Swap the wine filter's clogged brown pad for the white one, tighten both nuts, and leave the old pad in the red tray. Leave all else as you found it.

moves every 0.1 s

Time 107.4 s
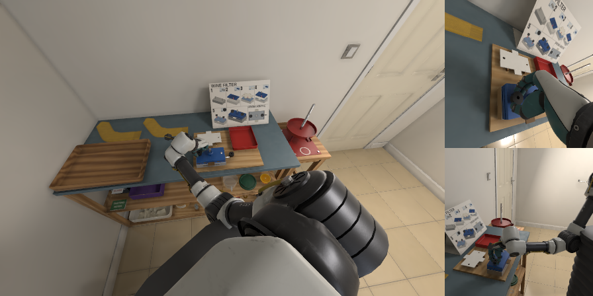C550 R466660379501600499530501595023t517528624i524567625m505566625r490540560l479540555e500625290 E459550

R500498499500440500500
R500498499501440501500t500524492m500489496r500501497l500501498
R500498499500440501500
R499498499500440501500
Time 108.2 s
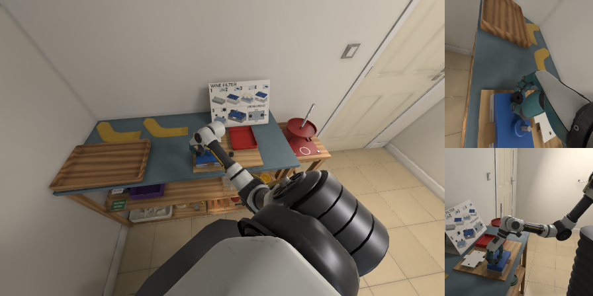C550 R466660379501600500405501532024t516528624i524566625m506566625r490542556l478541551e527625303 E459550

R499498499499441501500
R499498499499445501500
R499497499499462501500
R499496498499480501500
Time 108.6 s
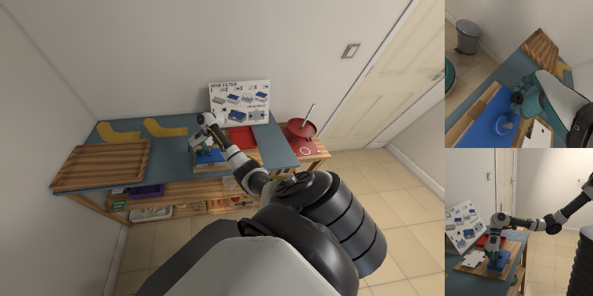C550 R466660379501600500404501472024t515528624i524566625m506566625r490543556l478542551e523616317 E459550

R499495498
R499494498
hold
R499497499500500500500
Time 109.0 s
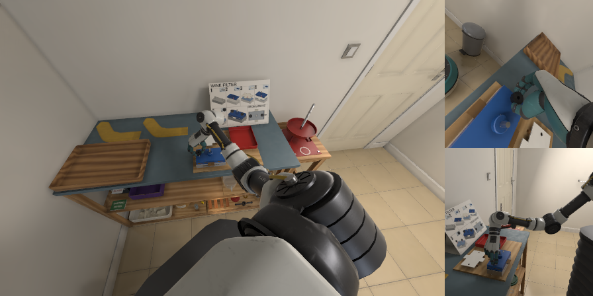C550 R466659378500600500405500469024t514528624i524566625m506566625r490543556l478542551e522615318 E459550

hold
hold
R500497498
R501491498500503500500
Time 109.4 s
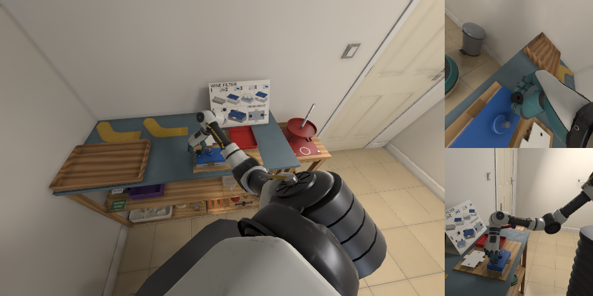C550 R466659378500600500405500469024t514528624i524566625m506567625r490543556l478542551e522615318 E459550

R502485497500507500500t501523492
R504484497500512500500
R505487496500517500500
R505488497500520500500
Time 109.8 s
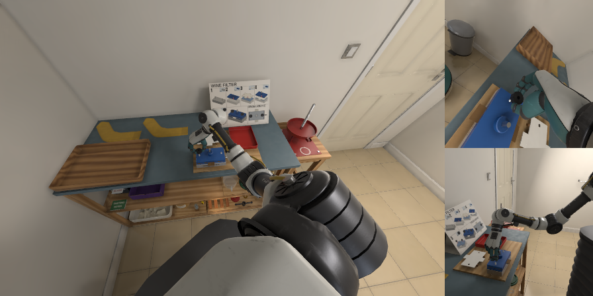C550 R468654378500600500401500486024t514528624i524566625m506567625r490543556l478542551e527617316 E459550

R506488497500520500500
R506488497500520500500
R507489496500520500500
R509490496500520500500
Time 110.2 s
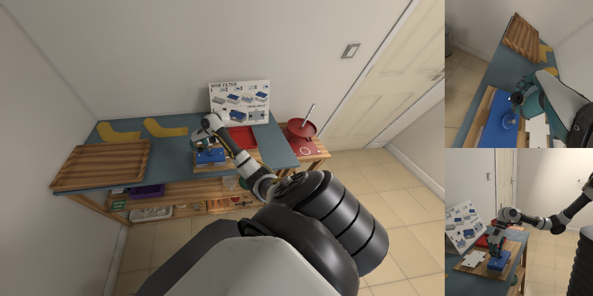C550 R470650377500600499401500513024t514528624i524566625m506567625r490543556l478542551e533620312 E459550

R513491496501521500500
R518494496501521500500
R522496496500521500500
R525498496500520500500
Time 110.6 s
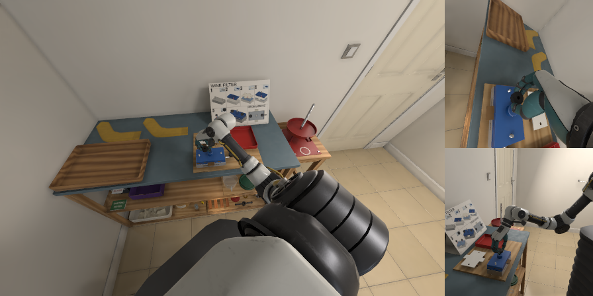C550 R476649376500600500407500536024t514528624i524566625m506567625r490543556l478542551e543622307 E459550

R527500496500520499500t502523492m500488495
R527501495500520499500
R526500496500520500500
R526500496500520500500
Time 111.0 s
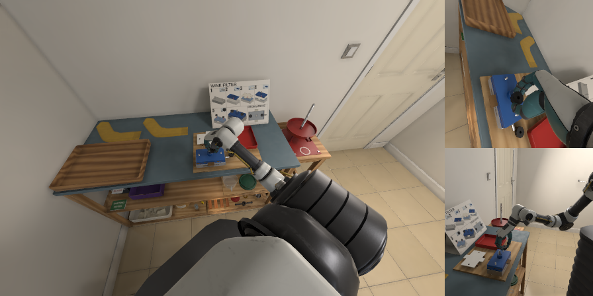C550 R487649375500600500422500562024t514528624i524566625m506567625r490543556l478542551e555621302 E459550

R527500496500520500500
R527501496500521500500
R526500497500521500500
R526500496500521499500
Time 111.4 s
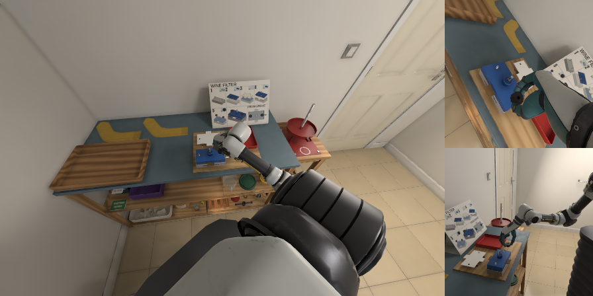C550 R498650374500600500441500581024t514528624i524566625m506567625r490543556l478542551e565618298 E459550

R525500496500520499500
R525500496500520499500
R525502497500520500500
R523508497500518500500
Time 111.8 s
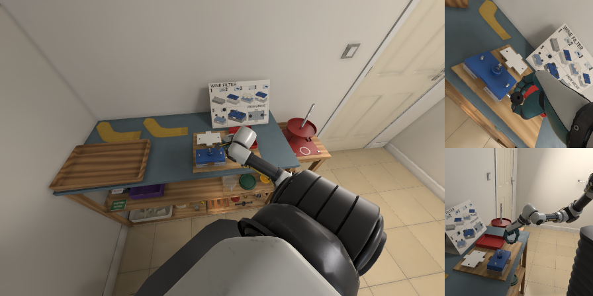C550 R508650373500600500465500593024t514528624i524566625m506567625r490543556l478542551e574614296 E459550

R520518498500514500500t503523492
R514534499500509499500
R509547500
R505551499
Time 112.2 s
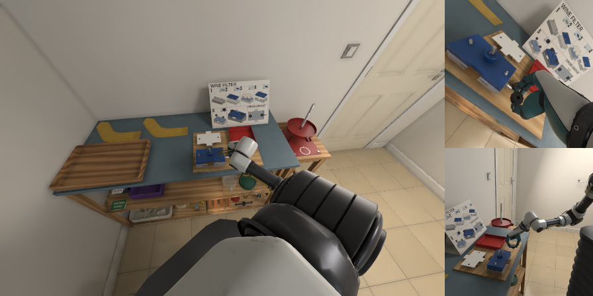C550 R513664373500600499475501597024t515528624i524566625m506566625r490543556l478542551e573618289 E459550

R504546500
R502532500
R500520500
R499508499
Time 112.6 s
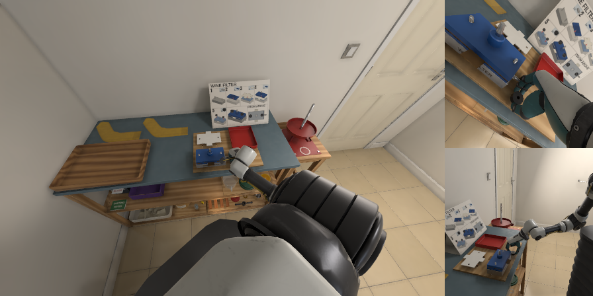C550 R514676373500600500475501597024t515528624i524566625m506566625r490543556l478542551e567622284 E459550

hold
R499499499
hold
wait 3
R499499501
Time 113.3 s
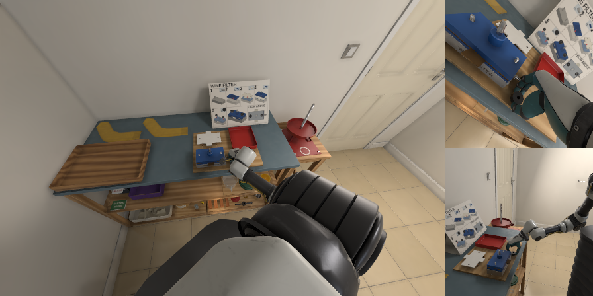C550 R514677373500600500475500597023t515528624i524566625m506566625r490543556l478542551e567623284 E459550

hold
hold
hold
Rt501518495i499491498m500491497
Rt500506499i500497500m500497499
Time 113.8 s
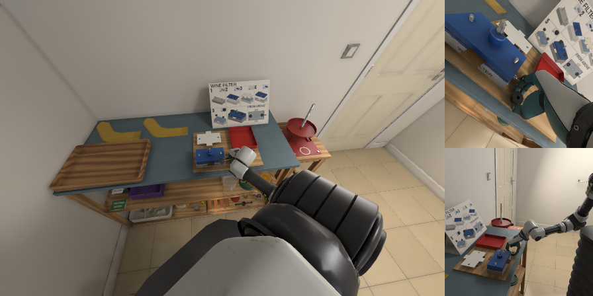C550 R514677373500600500475500597024t515528624i524566625m506566625r490543556l478542551e567623284 E459550

Rt500499500i500501500m500501500
Rt500497500i500503500m500503500
Rt500496500i500505500m500505500
Rt500491500i500510500m500510500r500500503l501498503
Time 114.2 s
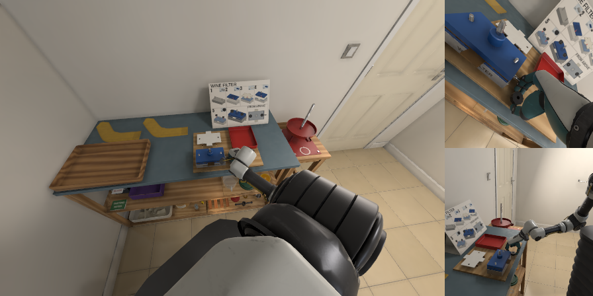C550 R514677373501600500475500597033t515523624i524571625m506571625r490543556l478542551e567623284 E459550

Ri500507500m500507500r500499503l501497504
R499499499t500495500r500498507l500499504
Rt500499500r500499504l500499502
Rl500500502
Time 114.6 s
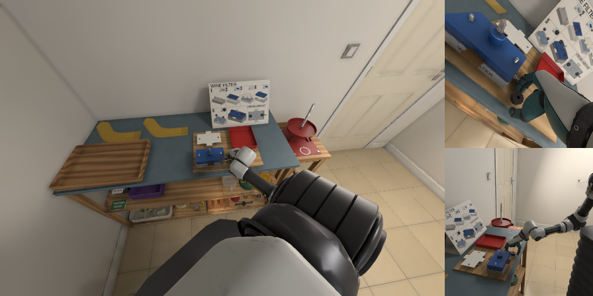C550 R514677373501600500475500597045t515517624i524577625m506577625r490541562l478540555e567623284 E459550

R499495500r500500502
R499476500l501500502
R499456500r500500502
R495447501501501501500r500500502l500500502
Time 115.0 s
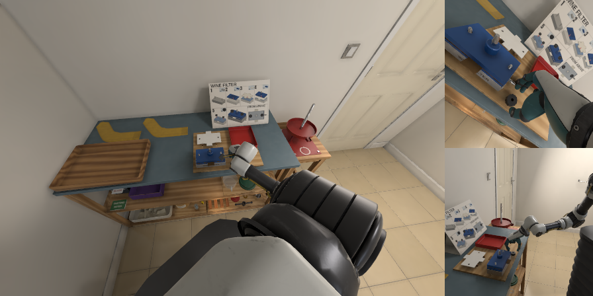C550 R514669373500600500475500597044t515517624i524577625m506577625r490541564l479540557e571620286 E459550

R492453501500504503500r500500502l500500502
R490468501501509506500
R489480502501514509500
R489488502502517511500
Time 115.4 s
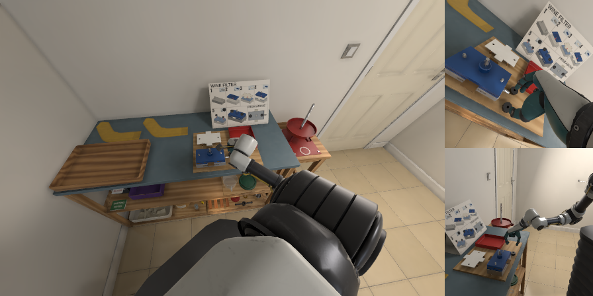C550 R510655374492600502488497599044t515517624i524577625m506577625r490541566l478539559e574617290 E459550

R488490502502517511500
R487492502502517511500
R486493502502517511500
R485493502502518511500
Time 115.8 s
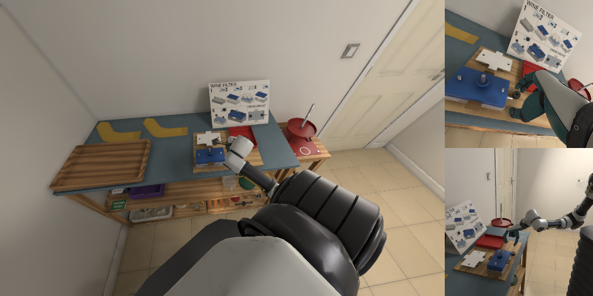C550 R505653375478597508511494599044t515517624i524577625m506577625r490541566l478539559e567622288 E459550

R485493502503518511500
R485493502503518511500
R485493502503517511500
R485493502502517512500
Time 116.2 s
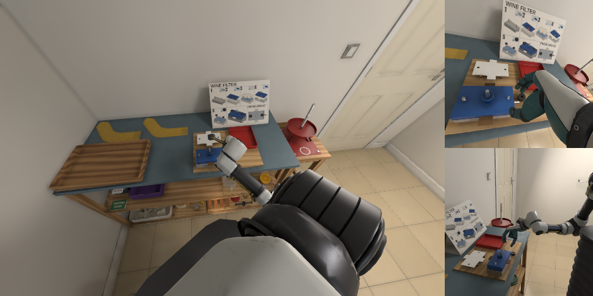C550 R500650376467593518535494594044t515517624i524577625m506577625r490541566l478539559e557627283 E459550

R486494501502517512500
R487495501502518511500
R485497501502517510500
R473502501502513508500
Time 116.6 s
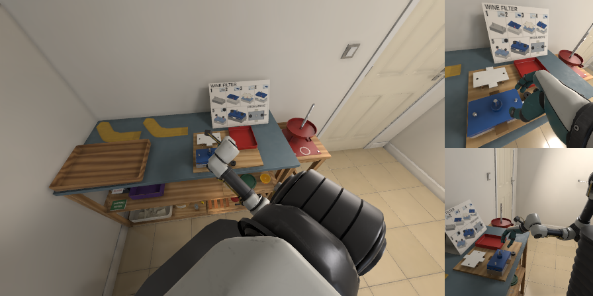C550 R494649377459587528555499583044t515517624i524577625m506577625r490541566l478539559e546631280 E459550

R463507502501507505500
R469507501501503502500
R485502501
hold
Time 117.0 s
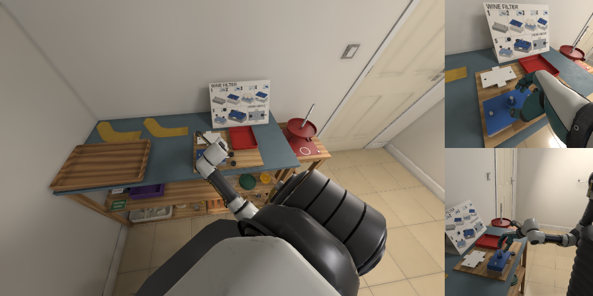C550 R485651378458585531559500581045t515517624i524577625m506577625r490541566l478539559e532633277 E459550

hold
R500499499
hold
hold
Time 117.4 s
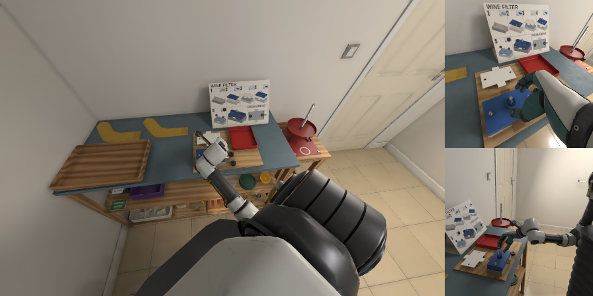C550 R485651378458585531559500581045t515517624i524577625m506577625r490541566l478539559e531633277 E459550

hold
R496508501t500498500i500502500m500502500
R493517503
R491521504
